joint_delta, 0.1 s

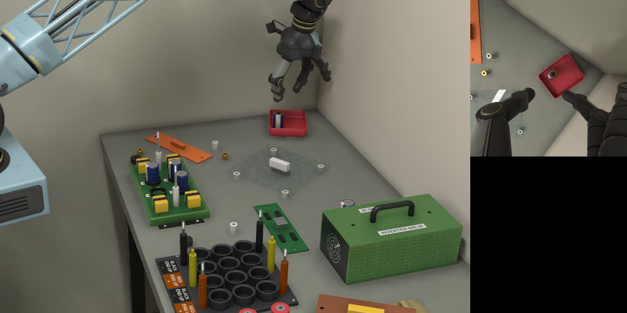R joints -3 57 11 60 2 65 -9, 908 177 133, -5 19 -98, 96 29 1, 52, tips 0 -39 176, 30 124 158, 0 37 178, -30 123 158. Torso joints 540. Base. Camera -179 -1329 922, 46 75 -47, 86 -52 2

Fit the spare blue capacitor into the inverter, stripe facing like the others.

R524488511516471517404501t500500500i500501499m500500500r500500499 B500500500
